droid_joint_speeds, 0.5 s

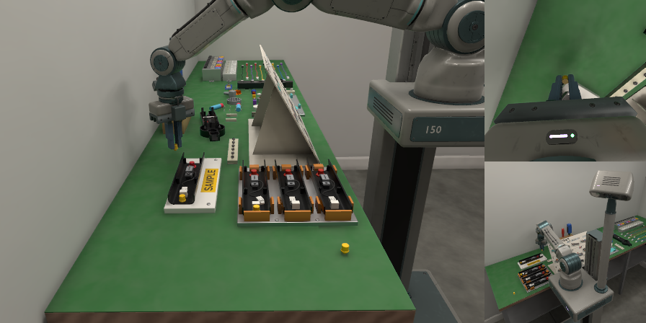R joints 88 71 -18 56 21 55 33, -15 -671 55, 0 -1 -100, -65 76 0, 12. Torso joints 612. Base. Camera 995 -457 446, -91 -3 -40, -2 100 -1

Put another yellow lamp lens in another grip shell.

[-0.30, -0.39, -0.05, 0.79, 0.10, -0.36, 0.28, 1.00, 0.000, 0.000, 0.000, 0.000]
